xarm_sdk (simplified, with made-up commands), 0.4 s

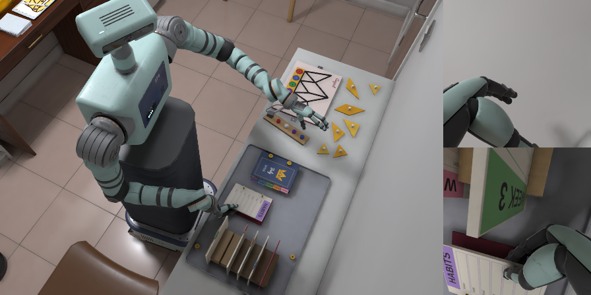R 395 -122 36, 71 63 -32, -14 -31 -94, 0, tips 12 33 104, 20 43 106, 5 44 105. L 593 199 227, 63 -20 -75, -72 22 -66, 81, tips 13 10 103, 18 -89 104, 3 -90 105. Base. Camera 547 -639 1438, -18 46 -87, 94 33 -2
right.set_servo_cartesian([395.2, -121.6, 35.7, -108.6, -7.6, -45.8])
right.set_gripper_position(0)
right.move_thumb(12.4, 33.1, 103.7)
right.move_index(20.5, 43.3, 105.5)
right.move_middle(4.9, 44.1, 105.3)
left.set_servo_cartesian([593.1, 199.4, 227.3, -138.7, -0.2, -107.1])
left.set_gripper_position(850)
left.move_thumb(12.7, 10.3, 103.3)
left.move_index(17.8, -89.0, 104.3)
left.move_middle(3.4, -89.5, 105.2)
base.move(0.0, 0.0, 0.0)

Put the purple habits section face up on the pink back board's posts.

right.set_servo_cartesian([394.8, -122.5, 36.5, -111.5, -7.4, -45.5])
right.move_thumb(12.4, 34.1, 103.7)
right.move_index(20.5, 42.3, 105.5)
right.move_middle(4.9, 43.0, 105.3)
left.set_servo_cartesian([593.1, 199.3, 227.2, -138.7, -0.1, -107.1])
